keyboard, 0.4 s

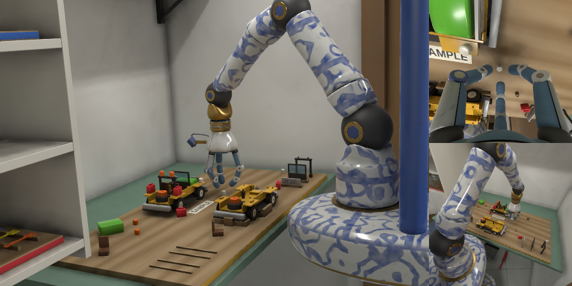R 1 415 1515, 0 100 -1, 75 1 67, 33, tips 0 -25 147, 21 13 146, -21 12 147. Base. Camera 471, -1 20 98, 100 6 0

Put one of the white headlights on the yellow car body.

> a1 f18 s3 q1 x15 thumb 0 3 0 index -2 -1 0 middle 2 -2 0
